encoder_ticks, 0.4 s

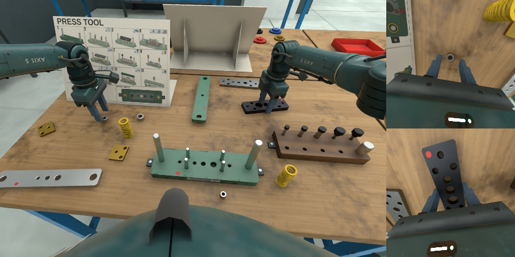R joints 85 30 -103 41 -81 76 98, 618 -331 864, 0 0 -100, -100 -5 0, 54. L joints 98 29 -124 58 -67 69 -77, 596 270 892, 0 0 -100, -98 18 0, 42. Torso joints 396. Base. Head -5 48. Camera 108 -7 1322, 67 -6 -74, -9 -100 0
3011,2388,876,2516,1125,2915,3162,54,3164,2377,639,2713,1284,2835,1172,42,396,0,0,2048,1991,2593

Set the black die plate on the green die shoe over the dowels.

3037,2408,876,2560,1121,2931,3167,44,3167,2380,638,2719,1283,2833,1174,42,396,0,0,2048,1991,2593
